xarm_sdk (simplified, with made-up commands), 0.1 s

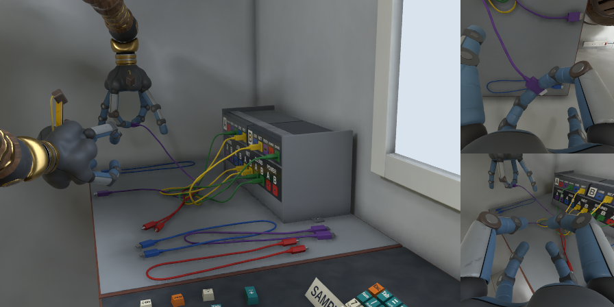R 479 -9 980, 54 82 -17, 52 -49 -70, 55, tips 0 -37 179, 37 0 179, 0 37 179, -37 0 179. L 577 363 964, 0 0 -100, -72 -70 0, 14, tips 0 16 161, 116 0 177, -1 -17 161, -116 0 177. Base. Camera 460 -1056 1209, 27 93 -23, 96 -29 -3
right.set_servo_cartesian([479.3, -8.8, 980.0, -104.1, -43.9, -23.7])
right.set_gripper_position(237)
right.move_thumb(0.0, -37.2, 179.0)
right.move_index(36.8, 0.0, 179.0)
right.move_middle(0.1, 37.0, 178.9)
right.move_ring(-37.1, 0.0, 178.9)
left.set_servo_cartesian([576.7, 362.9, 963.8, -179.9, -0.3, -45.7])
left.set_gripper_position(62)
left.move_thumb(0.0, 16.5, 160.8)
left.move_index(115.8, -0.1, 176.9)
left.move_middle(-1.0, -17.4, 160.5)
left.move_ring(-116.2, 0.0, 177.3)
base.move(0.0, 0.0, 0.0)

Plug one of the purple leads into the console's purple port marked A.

right.set_servo_cartesian([479.9, -9.3, 980.7, -104.0, -44.0, -23.8])
right.set_gripper_position(238)
right.move_thumb(0.0, -36.9, 179.0)
right.move_index(36.7, 0.0, 178.7)
right.move_middle(0.1, 36.8, 179.0)
right.move_ring(-36.6, 0.0, 178.9)
left.set_servo_cartesian([585.0, 322.5, 983.3, -179.9, 0.0, -57.3])
left.set_gripper_position(0)
left.move_thumb(0.0, 3.8, 150.9)
left.move_index(116.4, -0.1, 176.3)
left.move_middle(0.0, 3.0, 144.7)
left.move_ring(-116.3, 0.0, 176.7)
base.move(0.1, 0.0, 0.0)
